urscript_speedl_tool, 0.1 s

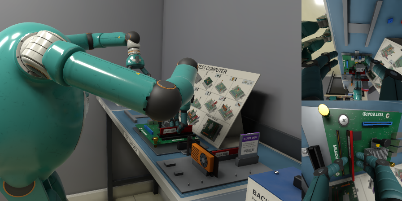R 106 315 912, -8 97 25, -34 -26 90, 19, tips 0 -18 146, 12 18 147, -12 18 147. L -57 210 1187, 13 93 -36, 94 0 35, 68, tips 0 43 145, 12 -42 147, -12 -42 147. Base. Camera 1223, 0 23 97, 100 -2 0

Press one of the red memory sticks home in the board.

speedl(in_tool([0.004, 0.001, -0.001, 0.40, -0.01, 0.00]), a=5) # right
rq_move(217) # right
set_thumb([0.000, 0.000, 0.000]) # right
set_index([0.000, 0.000, 0.000]) # right
set_middle([0.000, 0.000, 0.000]) # right
speedl(in_tool([0.000, 0.000, 0.000, 0.00, 0.00, 0.00]), a=5) # left
rq_move(117) # left
set_thumb([0.000, 0.000, 0.000]) # left
set_index([0.000, 0.000, 0.000]) # left
set_middle([0.000, 0.000, 0.000]) # left
set_base([0.000, 0.000, 0.00])
